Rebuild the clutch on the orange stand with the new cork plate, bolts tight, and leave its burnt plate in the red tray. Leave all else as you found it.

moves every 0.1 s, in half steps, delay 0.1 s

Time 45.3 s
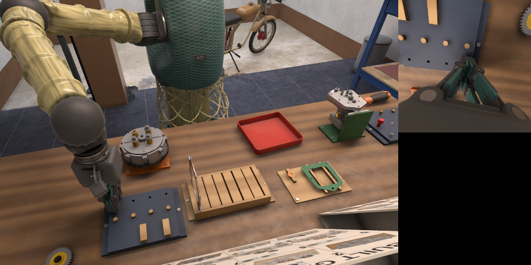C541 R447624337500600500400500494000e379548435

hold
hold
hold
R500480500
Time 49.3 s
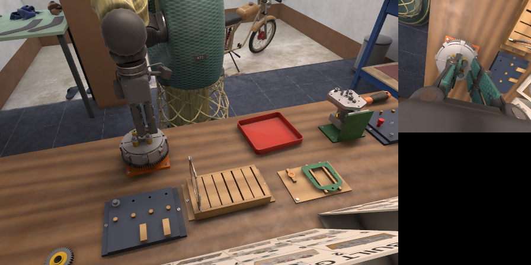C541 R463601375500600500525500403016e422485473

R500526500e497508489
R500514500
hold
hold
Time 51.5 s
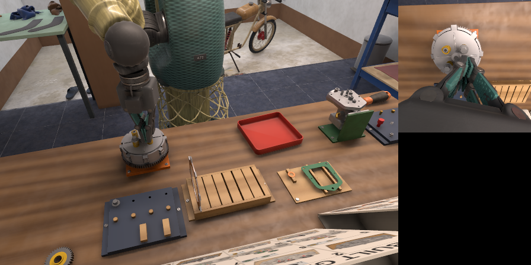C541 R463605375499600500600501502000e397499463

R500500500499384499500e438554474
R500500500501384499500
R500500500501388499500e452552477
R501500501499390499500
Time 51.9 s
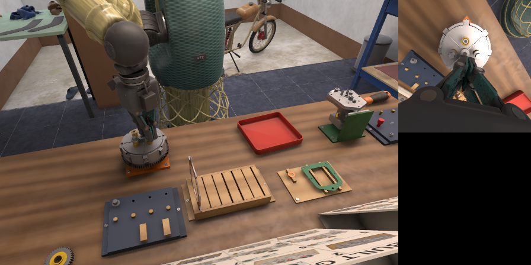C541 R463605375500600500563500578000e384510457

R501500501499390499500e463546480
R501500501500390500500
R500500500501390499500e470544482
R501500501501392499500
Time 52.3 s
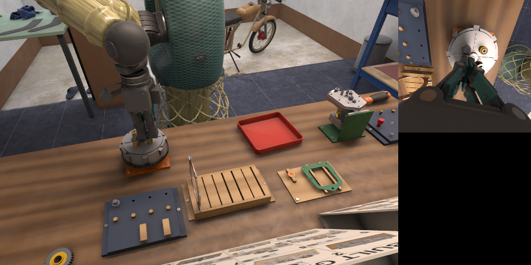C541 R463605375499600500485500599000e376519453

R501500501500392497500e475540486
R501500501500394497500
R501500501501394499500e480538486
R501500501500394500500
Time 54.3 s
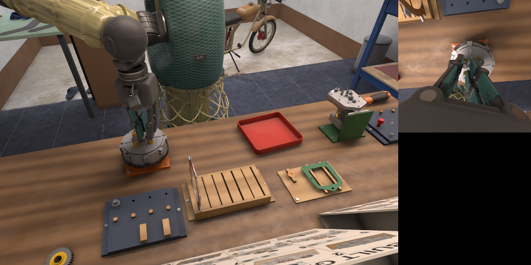C541 R463603375500600500403500525015e369532449

R501498501500606503500e518466513
R501498501499606501500
R500498500500606500500
R500498500500606500500e521464513
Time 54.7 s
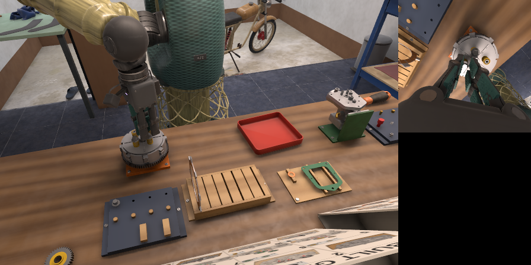C541 R463603375500600500451500587015e373525452

R501498501501606501500
R501500501501608501500e527460516
R501498501499610501500
R501498501499612501500e535456521
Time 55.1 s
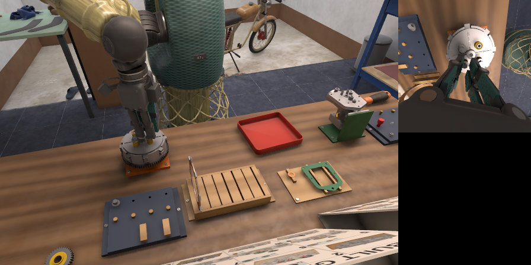C541 R463603375500600500529500596015e378517455

R501498501500612500500
R500500500501612501500e545454520
R500498500501612501500
R501498501500612500500e555452524
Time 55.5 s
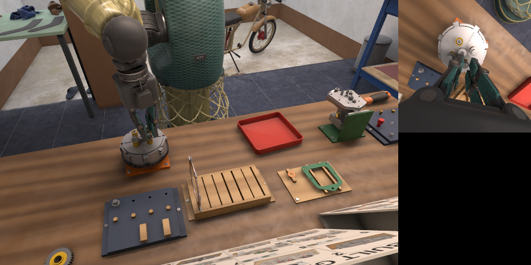C541 R463603375500600500591500542015e387507459

R501498501500610500500
R500498500501610501500e565456526
R500498500500612503500
R501498501499612501500e576458526
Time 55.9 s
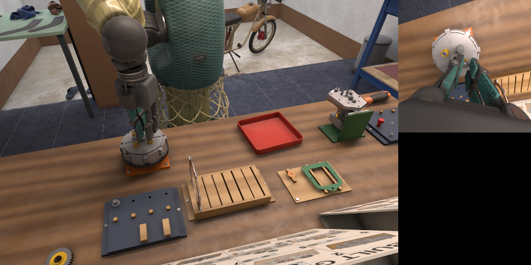C541 R463603375500600501592500460015e400496465

R501498501500612500500
R500500500500610500500e582466523
R500500500501610501500
R501506501501598501500e582480517
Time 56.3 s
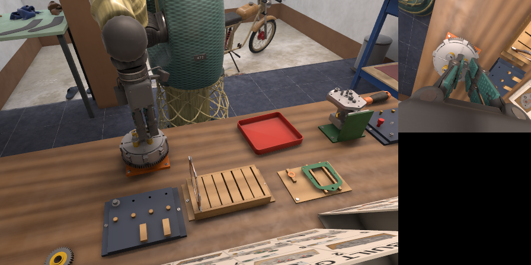C541 R463603375500600500531500405015e417488470

R500514500499582501500
R499514499499550501500
R500506500500518500485
hold
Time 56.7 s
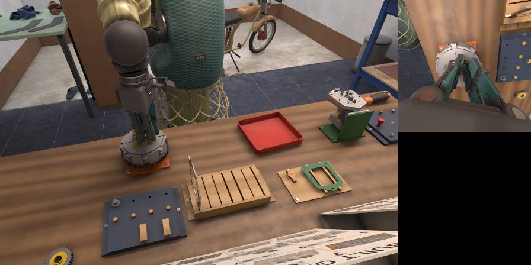C541 R463605375500600500481500402015e432485473

R499500501500500500500
hold
hold
hold
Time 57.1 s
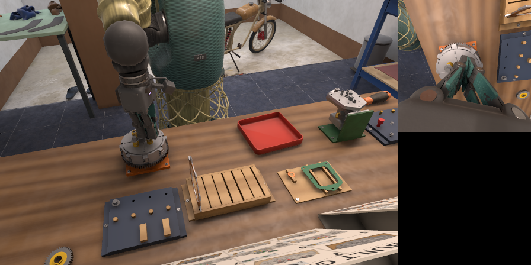C541 R463605375500600500481500402001e432485473

R500498500500484500500
R500498500500464500500e465506493
R500498500500444500500
R500498500500428500500e435516486
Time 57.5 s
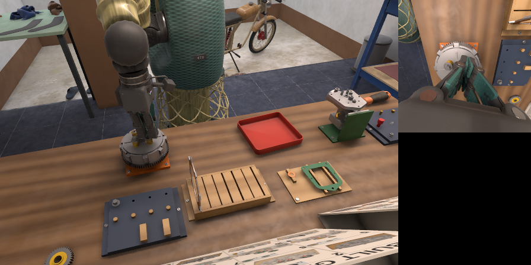C541 R463605375500600500499500400001e429485472

R501500501500408500500
R501500501500394497500e410530477
R501498501500386497500
R500500500501384499500e410542472
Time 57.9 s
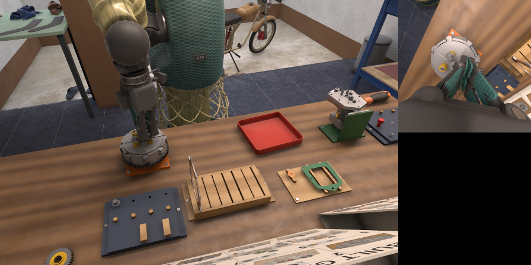C541 R463605375499600500565500424001e414490468

R500500500501384499500
R500500500501386499500e421550472
R501500501500386497500
R501500501500386497500e435552474
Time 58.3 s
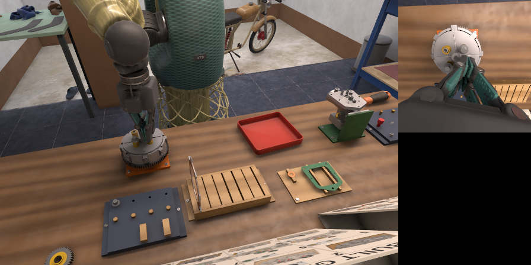C541 R463605375499600500600501501000e396499463

R501500501500384500500
R500500500500386500500e451552476
R501500501500386500500
R500500500500388497500e456550479
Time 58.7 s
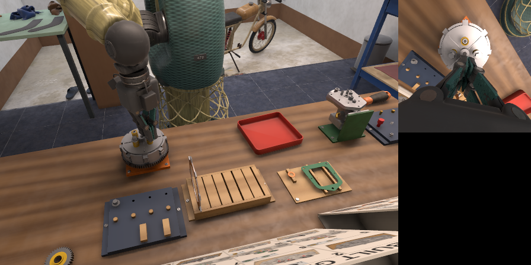C541 R463605375499600500564500577000e384510457

R500500500500390497500
R501500501500390500500e468546482
R501500501500390500500
R501500501501390499500
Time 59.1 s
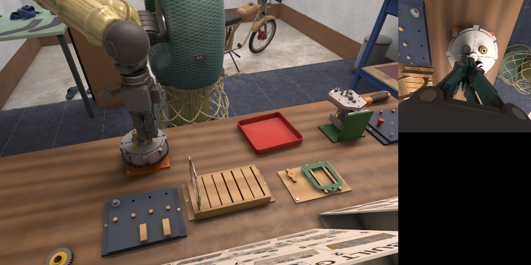C541 R463605375499600500486500599000e376520453

R501500501500392497500e476540484
R501500501500394497500
R500500500501394499500e482538487
R501500501500394500500
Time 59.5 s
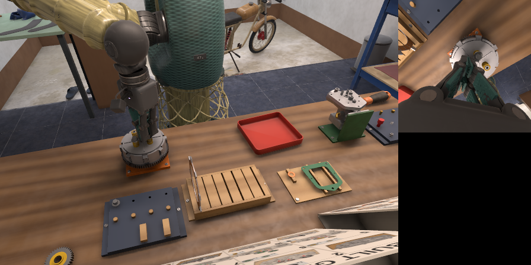C541 R463605375500600500418500558000e371528450

R501500501500400500500
R500498500501412499500e487528490
R500498500501426499500
R500500500500444500500
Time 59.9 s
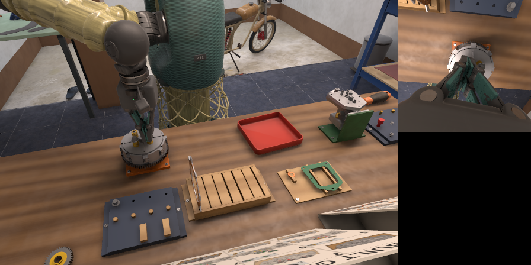C541 R463605375500600500400500491000e368534448

R501500501500462500500
R501500501500482500500
R500498500500494500510
R500498500500500500509
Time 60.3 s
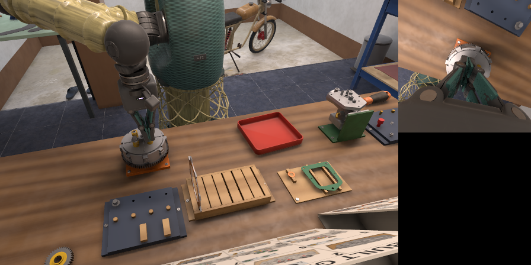C541 R464605375500600500405500467000e368536447

hold
hold
R501496501500512500500
R501488501500542500500e503490503
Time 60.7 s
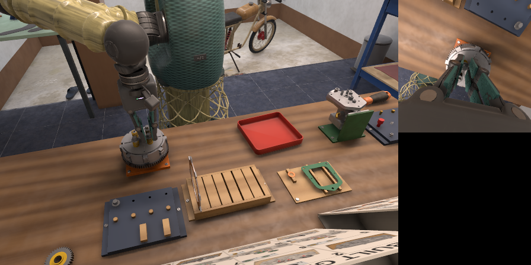C541 R463605375500600500405500469015e368536447

R501484501500572500500e506482506
R501490501500594500500e510474510
R503496500500604500500e514470511
R500498500501606501500
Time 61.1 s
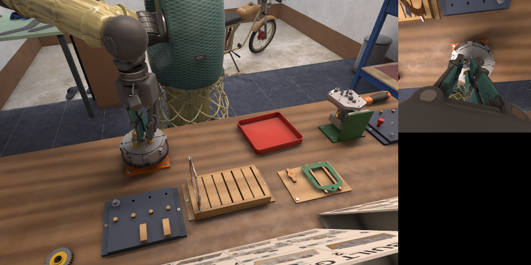C541 R463603375500600500403500525015e369533449

R500498500501606501500e517466511
R501498501500606500500
R501500501499606501500e520466514
R501500501500606503500
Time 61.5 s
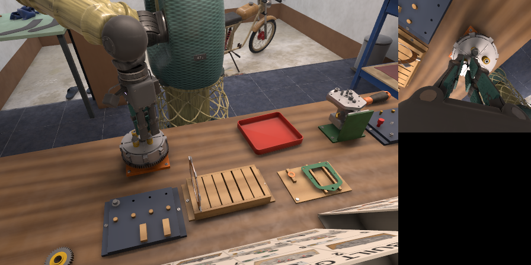C541 R463602375500600500451500587015e372525451

R500498500500606500500e524462516
R500498500500608500500
R501498501500610500500e531458517
R503498500501610501500
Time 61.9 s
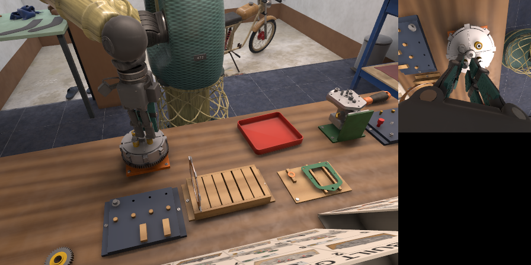C541 R463603375500600500530500596015e378517455

R501498501501612501500e540456520
R500498500499612501500
R500500503499612501500e548452523
R501498501501610501500
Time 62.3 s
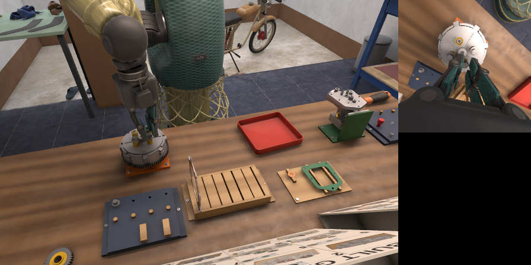C541 R463603375500600500591500542015e386507459

R500498500501612501500e558454524
R500498500500612500500
R501498501500610500500e568456526
R501498501499610501500
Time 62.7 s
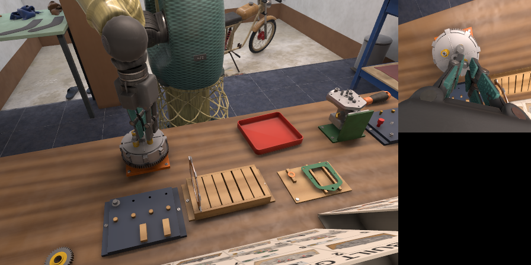C541 R463603375500600500592500460015e399497465

R500500500500612503500e581460524
R500498500501612501500
R500498500500608500500
R500506500500598500500e581480519
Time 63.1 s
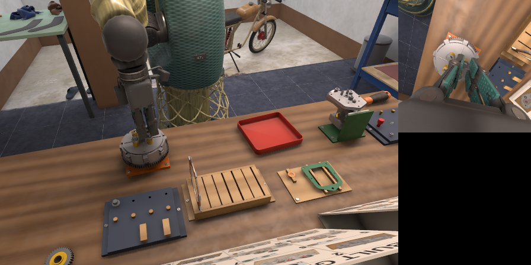C541 R463602375500600501531501405015e416488470

R501514501500584500500
R500514500500552500500
R500506500499518501485
hold
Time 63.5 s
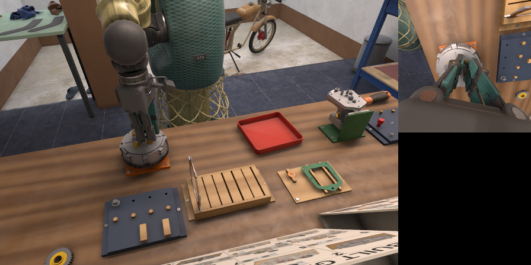C541 R463605375500600500481500402015e431485473

hold
hold
hold
hold
R500498500500484500500e477504494
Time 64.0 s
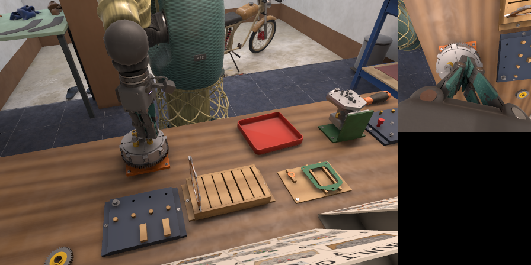C541 R463605375500600500481500402001e432485473

R500498500500464500500
R500498500501444499500
R501498501500428500500
R501500501500408500500e421524480
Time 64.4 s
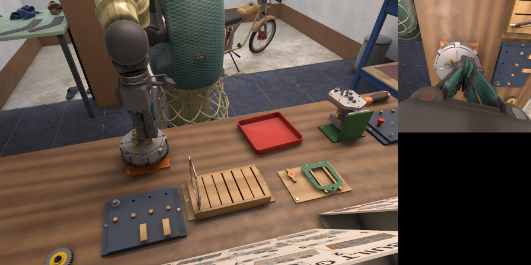C541 R463605375500600500505500400001e425486472

R501500501501392499500
R500500500501386499500
R500500500500386497500e411544473
R501500501500386497500
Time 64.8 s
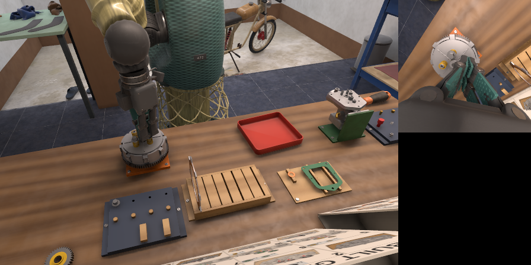C541 R463605375499600500574501432001e409492467

R500500500501386499500e421550472
R500500500501384499500
R500500500501386499500e436552473
R501500501499386499500
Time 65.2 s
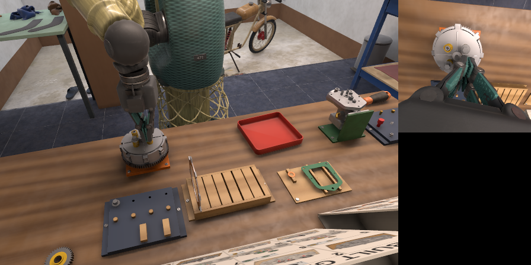C541 R463605375499600500599500513000e392502461

R501500501499384499500e449552477
R501500501500386500500
R500500500501390499500e462550479
R501500501501390499500
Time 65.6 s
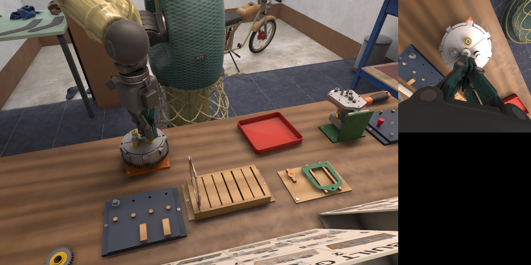C541 R463605375499600500555500583000e381513456

R501500501500390497500e468546482
R501500501499390499500
R501500501499388499500e473544482
R500500500501390499500
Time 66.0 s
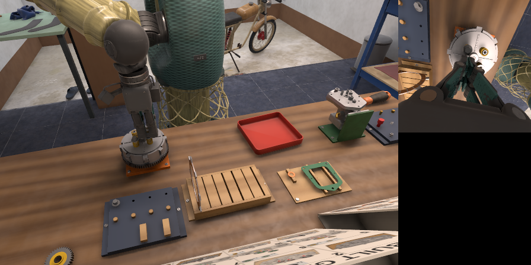C541 R463604375500600500476500597000e374522453

R500500500501394499500
R501500501500396500500e482534487
R501500501500394500500
R500500500501400499500
